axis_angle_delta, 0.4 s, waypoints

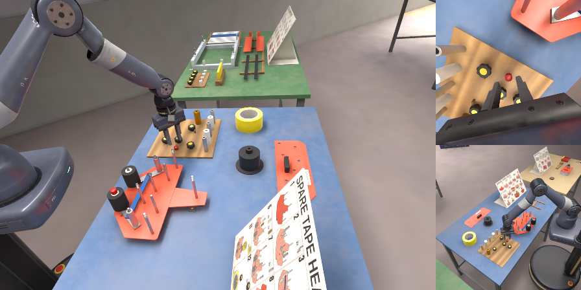R 498 259 51, 0 0 -100, -86 -51 0, 34. Base. Camera 625 -569 625, 4 79 -61, 99 -12 -9

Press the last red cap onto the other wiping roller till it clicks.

position: 0.0 0.0 -2.6
base: 0.0 0.0 0.0
